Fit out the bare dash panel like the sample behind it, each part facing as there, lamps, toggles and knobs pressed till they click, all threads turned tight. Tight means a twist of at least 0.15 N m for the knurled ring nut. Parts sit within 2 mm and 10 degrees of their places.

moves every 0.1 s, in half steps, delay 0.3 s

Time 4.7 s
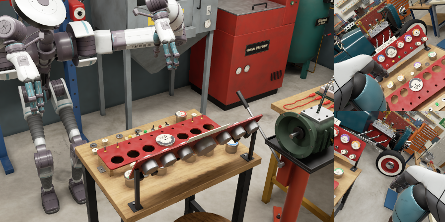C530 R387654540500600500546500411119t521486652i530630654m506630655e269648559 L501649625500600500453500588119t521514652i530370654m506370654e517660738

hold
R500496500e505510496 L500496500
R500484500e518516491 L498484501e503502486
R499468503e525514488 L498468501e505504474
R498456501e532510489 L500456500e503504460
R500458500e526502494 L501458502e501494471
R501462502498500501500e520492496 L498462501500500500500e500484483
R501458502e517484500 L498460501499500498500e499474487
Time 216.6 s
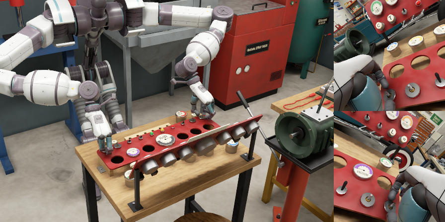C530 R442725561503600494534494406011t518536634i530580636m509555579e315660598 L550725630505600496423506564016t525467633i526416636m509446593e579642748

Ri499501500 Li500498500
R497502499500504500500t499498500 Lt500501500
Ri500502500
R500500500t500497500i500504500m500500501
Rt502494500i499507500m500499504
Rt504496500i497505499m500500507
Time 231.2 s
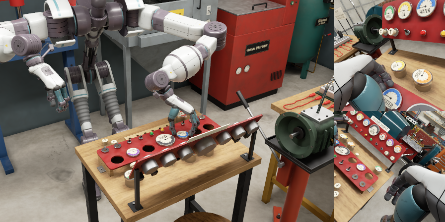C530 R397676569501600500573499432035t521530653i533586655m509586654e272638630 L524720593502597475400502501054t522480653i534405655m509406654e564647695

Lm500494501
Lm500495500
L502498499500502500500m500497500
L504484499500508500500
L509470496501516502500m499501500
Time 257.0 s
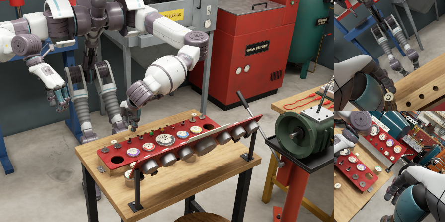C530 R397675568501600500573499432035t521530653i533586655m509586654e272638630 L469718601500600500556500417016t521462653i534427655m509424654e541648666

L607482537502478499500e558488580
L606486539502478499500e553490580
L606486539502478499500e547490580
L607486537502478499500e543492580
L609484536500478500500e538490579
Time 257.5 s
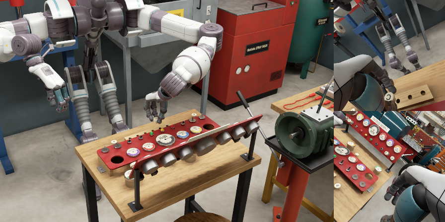C530 R397676568501600500573499432035t521530653i533586655m509586654e272638630 L499713612500600500573500431016t521462653i534427655m509424654e562645691

L608490539500478500500e536494578
L607486537500478500500e530490570
L605488537502478499500e526492569
L600488533502480499500e520492561
L587492530500482500500e516494550
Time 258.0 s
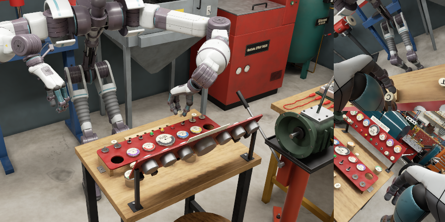C530 R397676569501600500573499432035t521530653i533586655m509586654e272638630 L527710621499600500585500447016t521462653i534427655m509424654e572643711

L556510521
L527522509499494498500
L507522501501498497500
hold
hold
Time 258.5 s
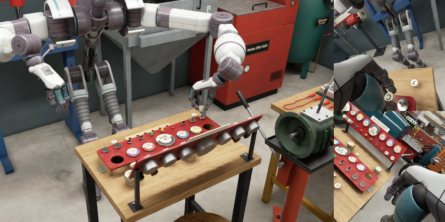C530 R397675569501600500573499432035t521530653i533586655m509586654e272638630 L548708629499600500592501460016t521462653i534427655m509424654e575642722

L498500501
hold
hold
hold
L499500503
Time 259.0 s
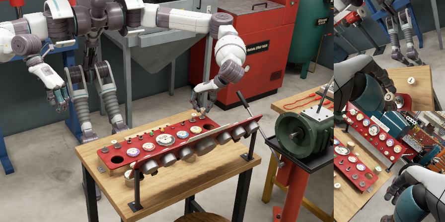C530 R397676568501600500573499432035t521530653i533586655m509586654e272638630 L549711629500600500592500461016t521462653i534427655m509424654e575643722

L500502504502500499500
L500504504
L500504504503500501500
L499506503
L499508503
L500510500
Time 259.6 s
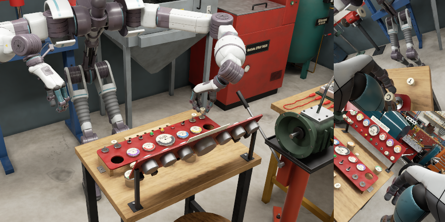C530 R397676569501600500573499432035t521530653i533586655m509586654e272638630 L548712630500600501592501461016t521462653i534427655m509424654e575643722

L500510500
L500510500
L500510500
L500510500
L500510500
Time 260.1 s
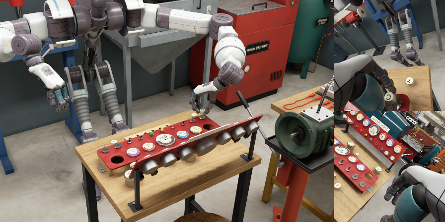C530 R397676569501600500573499432035t521530653i533586655m509586654e272638630 L548714630499600502592501461016t521462653i534427655m509424654e575644722

hold
L500502500
hold
hold
Lt501492498i499504499m500503499
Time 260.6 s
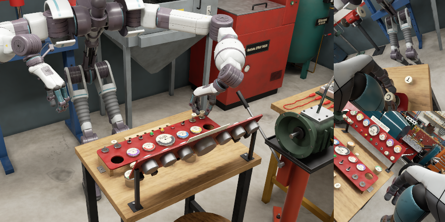C530 R397676569501600500573499432035t521530653i533586655m509586654e272638630 L548716630499600502592501461016t521462653i534427655m509424654e575645722

Lt500499500i500501500m500501500
Lt500501500i500499500m500499500
hold
Lt500501500i500499500m500499500
Li500499500m500499500
Lt500505500i500495500m500495500
Lt501506500i499489499m500492500
Lt501504499i499492499m500495499
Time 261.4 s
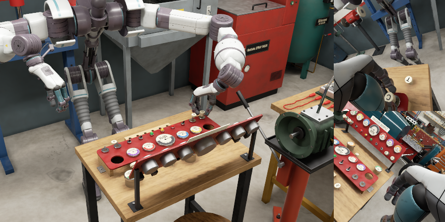C530 R397676569501600500573499432035t521530653i533586655m509586654e272638630 L548716630499600502592501461020t521465654i534425655m509423655e575645722

Lt501500500i500496500m500499500
Lt500498500
Li500501500
hold
Lt500499500
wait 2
L500492500
L500482500
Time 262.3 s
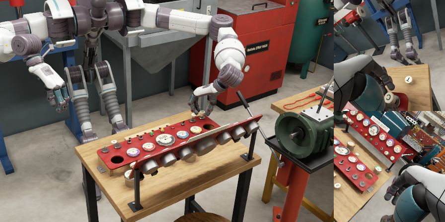C530 R397676569501600500573499432035t521530653i533586655m509586654e272638630 L548716630499600502592501461030t522467653i534417655m509417655e575645722

L498476501
L494476502e501486504
L487482505e501488504
L481488507499500503500e503494512
L478496509e503500512
L478500509500500504500e503502512
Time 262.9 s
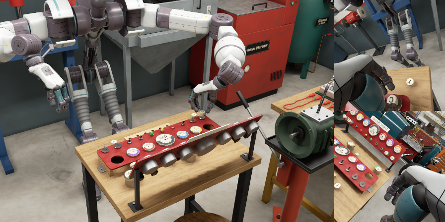C530 R397676569501600500573499432035t521530653i533586655m509586654e272638630 L548711630500600502592501461030t522467653i534417655m509417655e575643723

L483504505
L491508504
L496512501
L500516500
L500520500
